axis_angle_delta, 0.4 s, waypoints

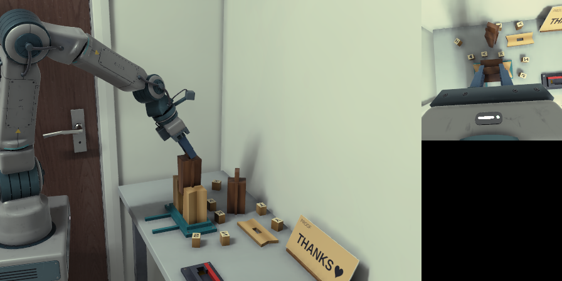R 523 56 222, 50 7 -86, 15 -99 0, 32. Camera 257 -1215 703, 24 91 -33, 97 -25 1

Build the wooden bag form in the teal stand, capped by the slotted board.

position: 0.0 0.0 -2.4; rotation: 0.15 0.04 0.99 0.9; gripper: 1.9
